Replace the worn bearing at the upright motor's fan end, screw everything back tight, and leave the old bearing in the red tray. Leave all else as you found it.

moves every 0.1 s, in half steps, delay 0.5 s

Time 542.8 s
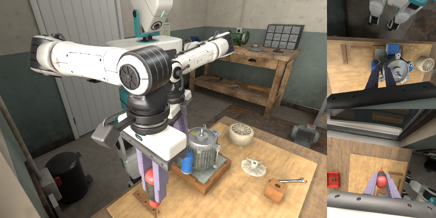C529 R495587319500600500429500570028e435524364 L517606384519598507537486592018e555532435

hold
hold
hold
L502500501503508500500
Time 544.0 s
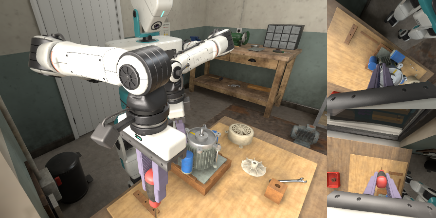C529 R495587319500600500429500570028e435524364 L517605384519598507524489597010e555531435

L500500500521606508500
L500500500521606508500
L500500500520606507500e501508498
L500500500520606507500
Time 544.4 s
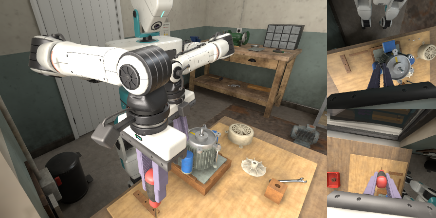C529 R495587319500600500429500570028e435524364 L517605384519598507586480546010e555534435

L500500500521606508500
L500500500521606508500e500502500
L500500500521606508500
L500500500521606508500
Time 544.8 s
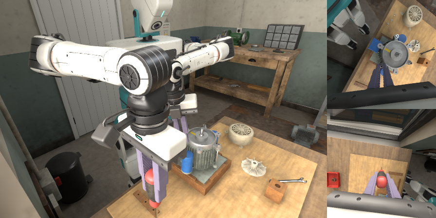C529 R495587319500600500429500571028e435524364 L517605384519598507593484466010e556536434

L500500500521606508500
L500500500520606509500e503504500
L500502500520606509500
L500502500520606507500
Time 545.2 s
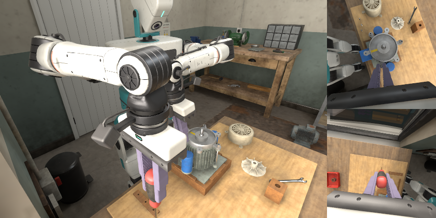C529 R495587319500600500429500571028e435524364 L517605384519598507539499408010e556538434

L500502500520606507500e500502500
L500500500521606508500
L500500500521606508500
L500500500521606508500
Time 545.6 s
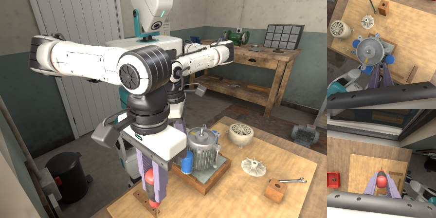C529 R495587319500600500429500570028e435524364 L517605384519598507460515410010e557540434

L502502501521606508500e503500502
L502502501520598507500
L502502501512560504500
L502500501505520503500
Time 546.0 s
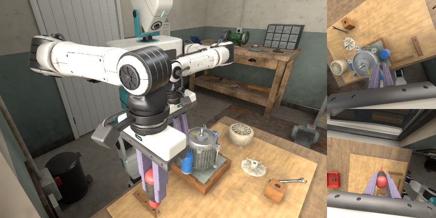C529 R495587319500600500429500571028e435524364 L517605384520598507407521470010e557541433

L502500501502504501500
hold
hold
L502500501500498500508
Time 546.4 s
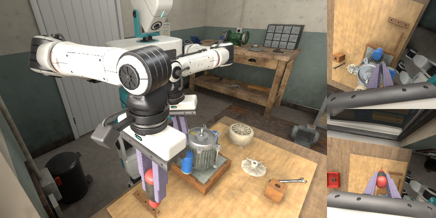C529 R495587319500600500429500571028e435524364 L517605384520598507408516536010e557541433

hold
hold
hold
L498500499498492499500
L498500499491454496500
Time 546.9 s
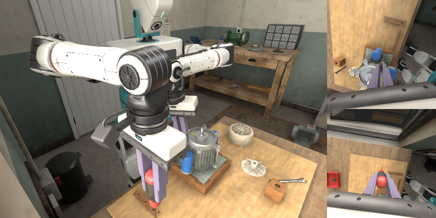C529 R495587319500600500429500571028e435524364 L517605384519598507409515538010e557542434

L500500500483412493500
L500500500479392492500e498494499
L500500500477388491500
L499500502477388491500
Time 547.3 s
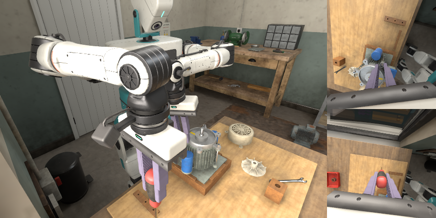C529 R495587319500600500429500570028e435524364 L518605384519598507408515537018e557542433

L499502502479390492500e499492502
L500500500479390492500
L500498500479388492500
L500498500479388492500e499490502
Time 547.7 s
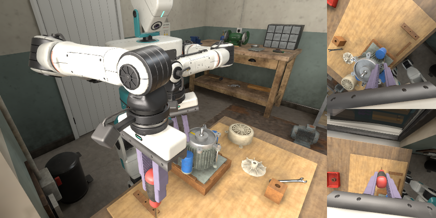C529 R495587319500600500429500570028e435524364 L518605384519598507407521471018e557541433

L500500500479390492500
L500500500479390492500
L500500500479390492500e497492500
L500500500479388492500
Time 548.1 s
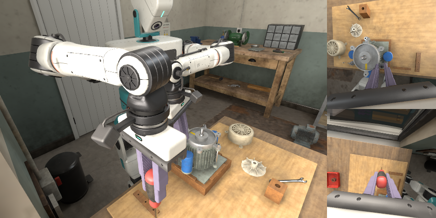C529 R495587319500600500429500571028e435524364 L517605384519598507463514408018e557540434

L500500500479388492500
L500500500479390492500e497490500
L500500500479390492500
L499500502479388492500
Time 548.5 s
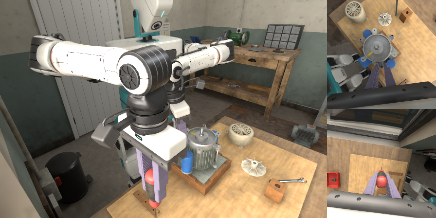C529 R495587319500600500429500571028e435524364 L517605384519598507545498411018e557538434

L500500500479388492500e494486501
L500500500479390492500
L500500500481398492482
L500500500488436496500
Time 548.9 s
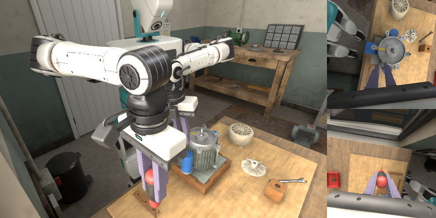C529 R495587319500600500429500570028e435524364 L518605384519598507596483477018e556536434

L500500500494478498500
hold
hold
hold
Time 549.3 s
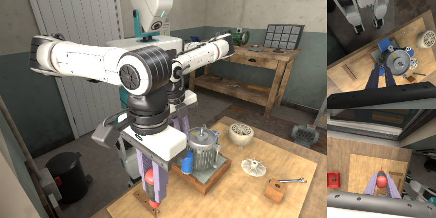C529 R495587319500600500429500571028e435524364 L517605384519598507579480558018e555534435

L500500500502506501500
L500500500508538503500
L500500500517572504500e497500500
L500500500518586506500
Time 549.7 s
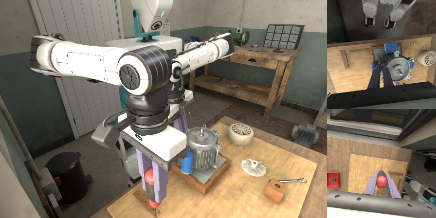C529 R495587319500600500429500571028e435524364 L517606384519598507566482573009e555534435

L500500500518588506500
L500500500518590506500
L500502500518590506500
L500502500518590506500e502504501
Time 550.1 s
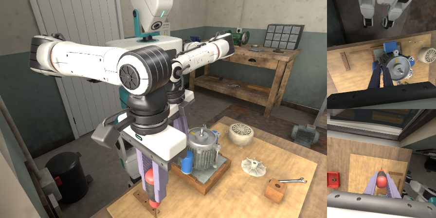C529 R495587319500600500429500571028e435524364 L517606384519598506580481557009e556534435

L500502500517584507500
L500502500510554503500
hold
hold
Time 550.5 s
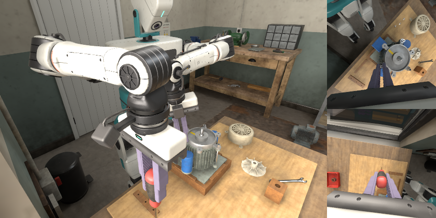C529 R495587319500600500429500571028e435524364 L517605384519598507598481492009e556537434

L500502500500502500500
L500502500502504501500
L500502500503518502500
L500502500506530502500
